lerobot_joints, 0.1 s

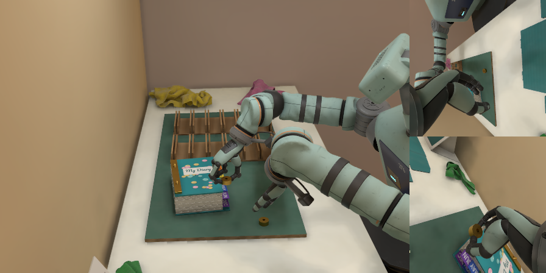R joints 102 49 -54 100 98 -105 88, 605 -49 121, -1 0 -100, 96 28 -1, 13, tips 14 21 91, 15 56 92, 5 37 54. L joints 115 80 -68 95 -76 90 59, 567 184 202, 54 -15 -82, 56 79 22, 26, tips 13 -20 105, 20 -59 105, 6 -59 105. Torso joints 104. Base. Camera 778 1057 800, -10 -89 -44, -99 12 -3
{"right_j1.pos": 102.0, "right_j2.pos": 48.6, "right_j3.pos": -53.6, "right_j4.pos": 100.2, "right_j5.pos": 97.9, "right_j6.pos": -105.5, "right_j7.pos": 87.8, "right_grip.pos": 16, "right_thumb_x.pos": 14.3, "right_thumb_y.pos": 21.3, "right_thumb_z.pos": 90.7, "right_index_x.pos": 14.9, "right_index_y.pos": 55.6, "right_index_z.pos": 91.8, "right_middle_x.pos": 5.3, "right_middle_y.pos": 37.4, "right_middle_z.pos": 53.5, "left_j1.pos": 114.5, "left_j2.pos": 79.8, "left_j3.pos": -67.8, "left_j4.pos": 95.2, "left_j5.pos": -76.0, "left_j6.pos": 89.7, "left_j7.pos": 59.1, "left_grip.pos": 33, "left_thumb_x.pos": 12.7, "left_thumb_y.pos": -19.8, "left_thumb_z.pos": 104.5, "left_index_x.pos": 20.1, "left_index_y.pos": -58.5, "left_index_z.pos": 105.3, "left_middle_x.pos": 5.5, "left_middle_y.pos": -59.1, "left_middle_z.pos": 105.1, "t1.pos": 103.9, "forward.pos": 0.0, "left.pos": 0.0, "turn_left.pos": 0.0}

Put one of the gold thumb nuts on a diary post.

{"right_j1.pos": 100.1, "right_j2.pos": 48.6, "right_j3.pos": -51.1, "right_j4.pos": 91.9, "right_j5.pos": 95.2, "right_j6.pos": -101.7, "right_j7.pos": 76.9, "right_grip.pos": 0, "right_thumb_x.pos": 14.4, "right_thumb_y.pos": 27.2, "right_thumb_z.pos": 88.6, "right_index_x.pos": 15.9, "right_index_y.pos": 46.7, "right_index_z.pos": 87.8, "right_middle_x.pos": 5.3, "right_middle_y.pos": 37.4, "right_middle_z.pos": 53.4, "left_j1.pos": 114.5, "left_j2.pos": 79.8, "left_j3.pos": -67.8, "left_j4.pos": 95.2, "left_j5.pos": -76.0, "left_j6.pos": 89.8, "left_j7.pos": 59.1, "left_grip.pos": 33, "left_thumb_x.pos": 12.8, "left_thumb_y.pos": -19.8, "left_thumb_z.pos": 104.5, "left_index_x.pos": 20.0, "left_index_y.pos": -59.1, "left_index_z.pos": 105.1, "left_middle_x.pos": 5.2, "left_middle_y.pos": -59.5, "left_middle_z.pos": 105.0, "t1.pos": 103.9, "forward.pos": 0.0, "left.pos": 0.0, "turn_left.pos": 0.0}
